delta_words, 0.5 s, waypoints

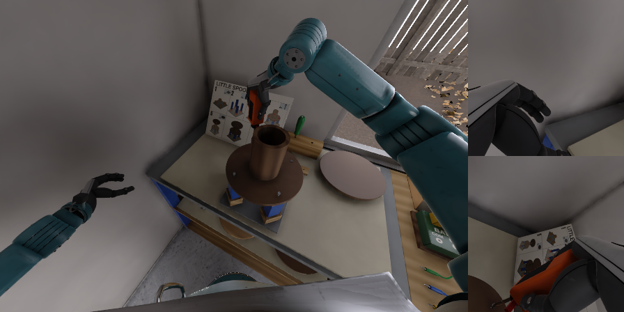R 75 278 446, 6 100 5, -51 -1 86, 34, tips 24 21 124, 19 71 125, 3 69 124. L -383 469 294, 52 57 64, 78 0 -63, 57, tips 15 -11 124, 21 -83 125, 4 -83 125. Base. Head -6 48. Camera 625, 0 74 67, 100 0 0

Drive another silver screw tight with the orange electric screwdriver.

R down 9 cw 1 close 15t500543482i501471489m501489496 L away 1 tipaway 0t500500500i500501500m500500500 E501500
